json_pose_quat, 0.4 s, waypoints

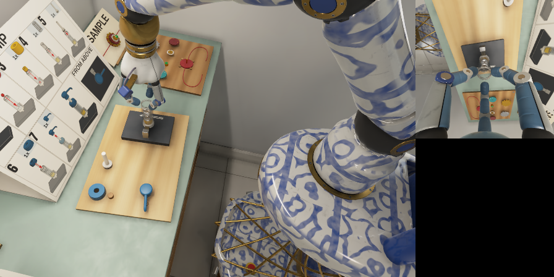R 548 12 133, 0 0 -100, 91 -41 0, 28, tips 0 -23 146, 18 11 146, -19 11 146. Base. Camera 310 412 653, 10 -56 -82, -93 -33 12
{"arm": {"position": [0.548, 0.012, 0.133], "rotation": [0.000, -0.840, -0.543, -0.003], "gripper": 0.028, "thumb": [0.000, -0.023, 0.146], "index": [0.018, 0.011, 0.146], "middle": [-0.019, 0.011, 0.146]}, "base": [0.000, 0.000, 0.000]}

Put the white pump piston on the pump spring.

{"arm": {"position": [0.548, 0.013, 0.138], "gripper": 0.030, "thumb": [0.000, -0.022, 0.146], "index": [0.019, 0.011, 0.146], "middle": [-0.020, 0.011, 0.147]}}
